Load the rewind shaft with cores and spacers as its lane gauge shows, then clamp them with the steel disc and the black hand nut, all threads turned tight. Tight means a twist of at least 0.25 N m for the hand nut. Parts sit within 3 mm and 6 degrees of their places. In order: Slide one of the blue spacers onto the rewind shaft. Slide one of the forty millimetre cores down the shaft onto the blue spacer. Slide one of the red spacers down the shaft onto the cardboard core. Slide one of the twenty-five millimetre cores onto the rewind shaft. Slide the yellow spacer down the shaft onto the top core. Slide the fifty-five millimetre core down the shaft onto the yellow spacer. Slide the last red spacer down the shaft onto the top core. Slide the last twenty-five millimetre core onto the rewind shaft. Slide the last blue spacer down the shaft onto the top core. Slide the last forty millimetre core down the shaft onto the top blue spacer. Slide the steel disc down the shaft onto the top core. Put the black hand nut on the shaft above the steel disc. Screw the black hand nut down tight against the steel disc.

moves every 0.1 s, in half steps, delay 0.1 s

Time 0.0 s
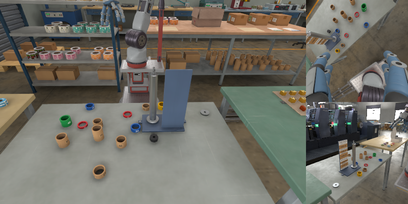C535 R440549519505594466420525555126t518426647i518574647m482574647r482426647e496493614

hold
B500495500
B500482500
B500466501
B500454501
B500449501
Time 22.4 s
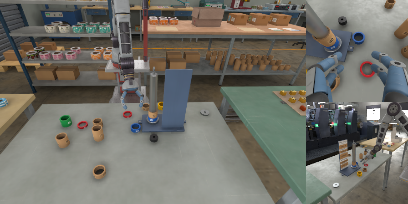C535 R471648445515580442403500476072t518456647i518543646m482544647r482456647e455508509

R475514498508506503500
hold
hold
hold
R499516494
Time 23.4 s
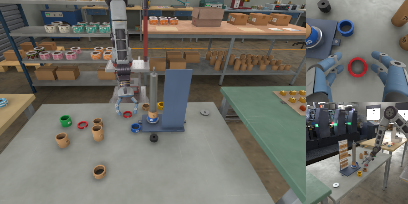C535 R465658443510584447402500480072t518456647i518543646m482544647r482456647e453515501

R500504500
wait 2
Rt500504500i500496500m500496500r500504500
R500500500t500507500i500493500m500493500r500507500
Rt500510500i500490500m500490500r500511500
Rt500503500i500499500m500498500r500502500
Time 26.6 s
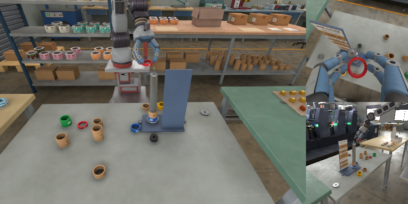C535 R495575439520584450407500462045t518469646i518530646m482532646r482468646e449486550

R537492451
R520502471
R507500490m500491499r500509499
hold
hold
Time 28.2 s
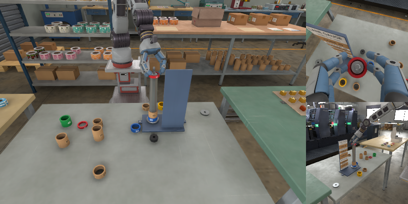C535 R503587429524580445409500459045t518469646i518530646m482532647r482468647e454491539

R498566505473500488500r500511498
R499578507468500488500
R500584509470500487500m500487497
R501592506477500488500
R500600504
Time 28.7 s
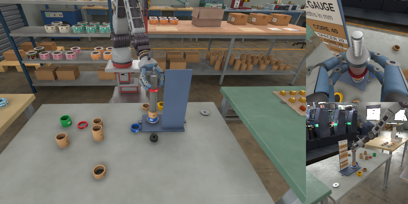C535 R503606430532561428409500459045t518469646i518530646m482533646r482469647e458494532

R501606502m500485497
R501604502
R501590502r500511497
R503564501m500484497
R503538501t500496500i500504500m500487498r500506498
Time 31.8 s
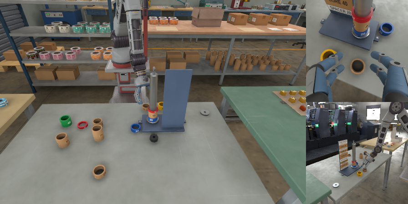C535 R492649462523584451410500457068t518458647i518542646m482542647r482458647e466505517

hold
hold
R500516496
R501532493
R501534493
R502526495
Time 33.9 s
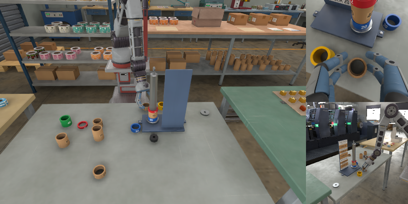C535 R492657461523585452409500457043t518471647i518529646m482531647r482469647e469512510

R504426494m500495499
R504410489r500506499
R505400487m500494499
R506400484r500506499
R508400483r500507498
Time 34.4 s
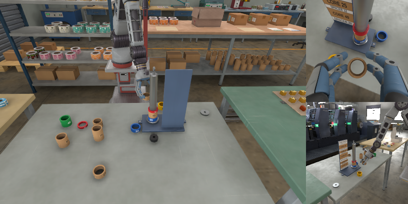C535 R493637459523585452409500457043t518471647i518529646m482531647r482469647e462499525

R508400483m500493498
R507400481
R506400480
R507402477m500492498r500507498
R509402476
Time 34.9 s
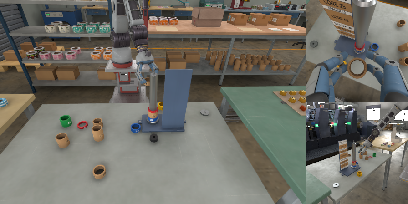C535 R495609454523585452410500457043t518471647i518529646m482531647r482469647e453489544

R509404472501502502500r500508499
R510404469m500492499
R513408461m500491499r500509499
R514412454
R516424442500502500500
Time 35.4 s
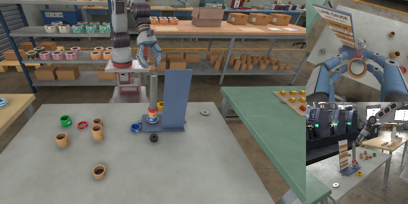C535 R499581445522585452409500458043t518471647i518529646m482531647r482470647e449486552

R518438433m500490498r500509498
R516468434500502500500r500510498
R512492444
R508502468
R504502489m500489498
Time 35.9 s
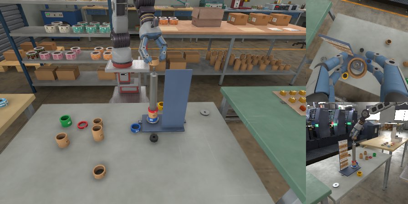C535 R503570429521585452409500459043t518471647i518529646m482531647r482470647e453489542

Rr500511498
Rm500489497
hold
Rm500488497
Rr500512498
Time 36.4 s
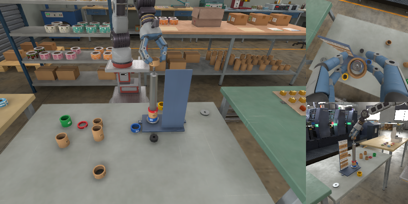C535 R503570429522585452409500459043t518471647i518529646m482530647r482470647e453490541

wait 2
R500526504495500498500
R501552506492500497500m500488497r500513497
R500554504495500498500
R501544502m500487497
R500534500
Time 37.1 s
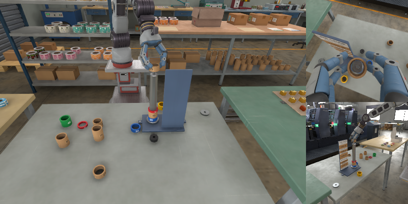C535 R504579429523583449409500459043t518471647i518529646m482530647r482470647e454490541

R500530500499500498500
R498536501494500496500r500514497
R499548503487500495500m500486497
R500562504478500490500
R500570509470500487500
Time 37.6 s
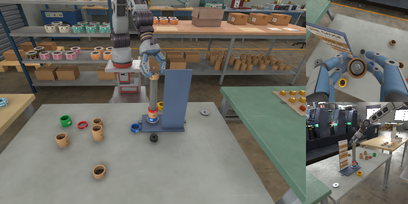C535 R503589429525580445409500459043t518471647i518529646m482530647r482470647e455491538

R498576510467500486500r500514496
R500580509469500485500
R499590507480500489500m500484496
R500598504491500495500
R501602502m500483496r500512497
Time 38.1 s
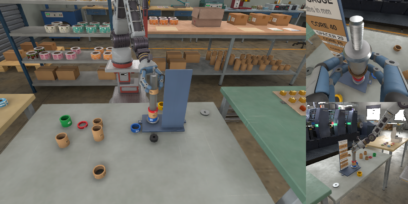C535 R503607430532561427409500460043t518471647i518529646m482532647r482472646e459497528

R501594502
R502572504m500482495
R502548504t500499499i500502500m500483495r500510497
R501526502t500495500i500505500m500487496r500506498
R501512502t500492500i500509500m500491497r500501499
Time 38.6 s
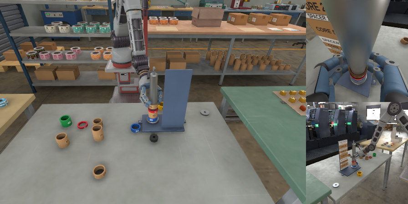C535 R503630430533558426408500460043t518470647i518529646m482532647r482472646e466508513

Rt500490500i500510500m500496498r500496499
Rm500498498r500494499
Rm500499499r500493500
Ri500502500m500501499r500492501
R500498504t500501500i500500501
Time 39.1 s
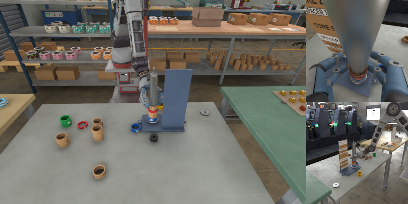C535 R503632431533559426409500460065t518459647i518540647m482533645r482466645e466509512

R491496524t500497500i500503500m500505501r500493501
R485492549501498502500i500503500m500507501
R490498575506496504500m500508501
R502510589514492507500m500506501
R523528586522488510500i500501500
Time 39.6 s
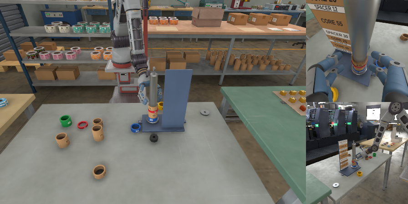C535 R501631441533561428409500458070t518457646i518543647m482540646r482457647e465505517

R542540575525486513500m500502500
R555550565526484515500
R560552556526482515500
R556546543524484514500
R544534529517488510500
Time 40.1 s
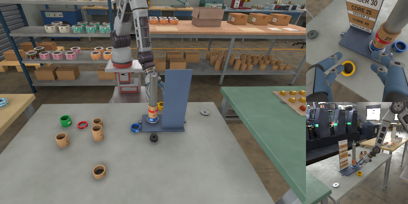C535 R510641460533577445415500448071t518456647i518544647m482544647r482457647e473505521

R524520515510494507500
hold
hold
hold
R503516497
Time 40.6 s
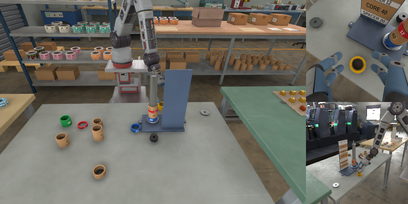C535 R518648466531584456419500442071t518456647i518544647m482544646r482457647e478507521

R506532493
R504536494
R503528497
R501522497
R500518500t500502500i500498500m500498500r500502500
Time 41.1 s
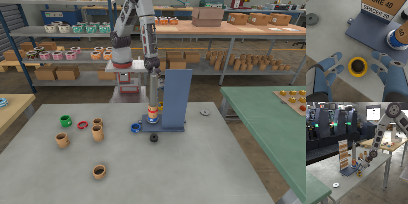C535 R518654465531584456419500442071t518456647i518544647m482544646r482457647e481512517

R500512500t500505500i500495500m500495500r500505500
R500508500t500509500i500492500m500491500r500508500
R500504500t500510500i500490500m500489500r500510500
R500504500t500504499i500493499m500493499r500507499
Rt500515497i500478495m500479495r500522495
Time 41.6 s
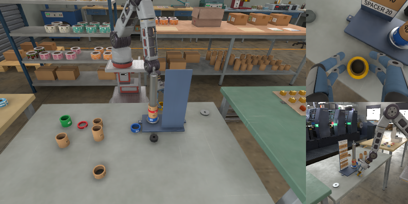C535 R518657464531584456419500442059t518463647i518538647m482538647r482462647e482515515

Rt500525492i500464487m500464487r500536487
Rt500527491i500464485m500460484r500540484
Rt500489503i500515505m500499501r500500501
hold
R500498500m500499501r500501501
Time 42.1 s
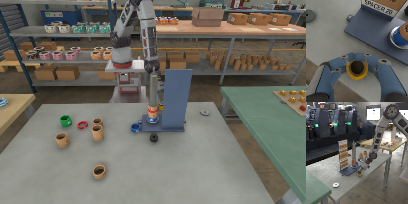C535 R519658464531584456419500442002t518487641i518505638m482532646r482468646e483515514

R500496500
R500490500m500497500r500503500
R497472499
R497450497m500496500r500504500
R494424496500502500500r500504499
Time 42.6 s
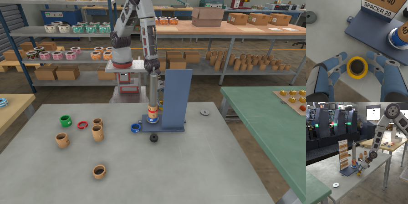C535 R518655464531584456419500442046t518469646i518531647m482533647r482467647e481513516

R489406494m500495500r500505499
R483396492500504500500m500495499
R483396490r500505499
R484396489500504500500m500494498
R483398486500506500500r500506498
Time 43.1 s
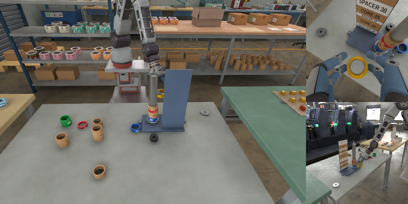C535 R516633463531584455417500444046t518469646i518531647m482533648r482467647e468497532

R484398483500506500500
R482398480500506500500m500494499
R481398478500506500500m500493499r500506499
R482400475500506500500r500507499
R482402469500506500500
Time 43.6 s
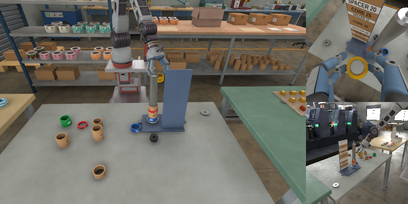C535 R511605459529584454415500448046t518469646i518531647m482533647r482468646e455488548

R481406462500506500500m500492499
R481410454500508500500
R484414444501508502500m500492498r500508499
R484430430501510502500m500491498
R483448418498510501500
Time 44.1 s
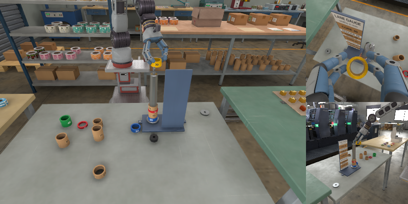C535 R506579449526584453412501453046t518469646i518531647m482532647r482468646e450486553

R489472422498508501500
R493490435500506500500r500509499
R498500461
R498502486r500510499
Rm500491498
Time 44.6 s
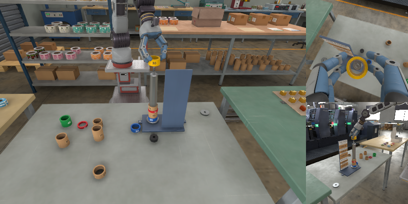C535 R503569429522585451409500459046t518469646i518531647m482532647r482467647e453489542

Rm500490498r500510498
hold
R501510502497500499500r500511498
R502534504492500497500
R500552504491500495500
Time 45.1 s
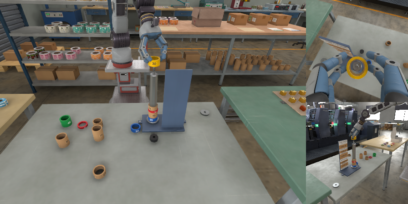C535 R503570429522584450409500459046t518469646i518531647m482532647r482468647e453489542

R499550503495500498500
R500540500m500489498
R503534501r500512497
R501534502497500499500
R499544503489500496500
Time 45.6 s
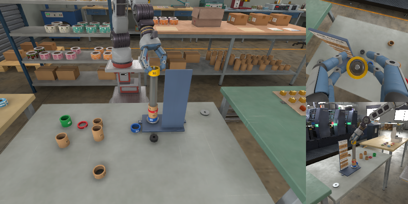C535 R503582429524581447409500459046t518469646i518531647m482532647r482468647e454490540

R497560503481500493500m500488498
R498576505475500487500
R499586507469500485500m500487498
R497590508470500487500
R499594507476500491500
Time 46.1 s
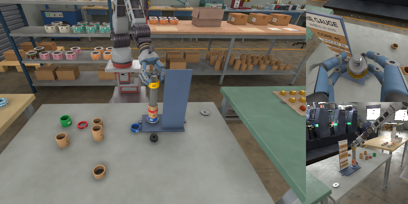C535 R503599430530568433409500460046t518469646i518531647m482533647r482469646e456493535

R502596504489500494500r500512498
R501588502497500497500m500486497
R500566500m500485497
R502542499t500497500i500504499m500488497r500508498
R502518499t500493501i500507500m500492498r500503499
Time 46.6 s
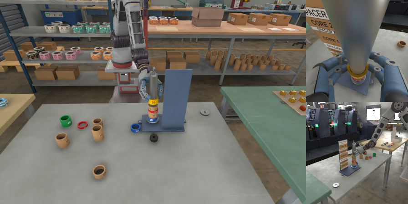C535 R503622430533559426408500460046t518469646i518531647m482533647r482469647e463503519

R502506499t500490500i500510500m500497498r500498499
Rt500491500i500509500m500500498r500494499
Rm500502499r500493500
R501498502m500503500r500492500
Rm500504500r500493501
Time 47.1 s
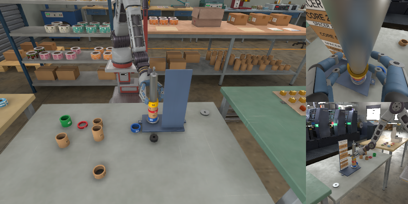C535 R503625430533559426408500460068t518458646i518542647m482535646r482464646e464505517

R495496509m500505500
R483494532m500505501
R464492551500502500500m500504501
R437494555503506501500
R414500543505512502500
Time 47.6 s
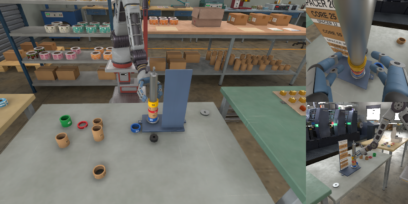C535 R500624435532559426408500460070t518457646i518542646m482541646r482458647e462502520

R403508519505518502500m500501500
R400514497505520502500t500501500i500499500m500499500r500501500
R398516478507522501500m500499500
R400516468508522503500m500499500
R403516460508522503500m500501500
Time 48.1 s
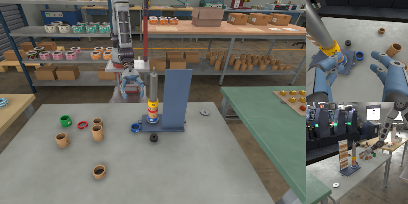C535 R473626440520563425403501475069t518458646i518542646m482542647r482458647e452499521

R405516455507520501500m500501500
R407518450507520501500
R408516447507520501500
R410516446509518500500
R411516443509518500500
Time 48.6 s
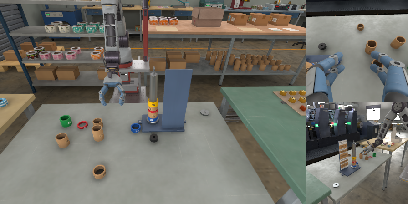C535 R447631427505568427400501494068t518458646i518542646m482542647r482458647e441503514

R414516440507516501500
R416516439507516501500
R414516440507516501500
R415516437506514499500
R414516435506512499500
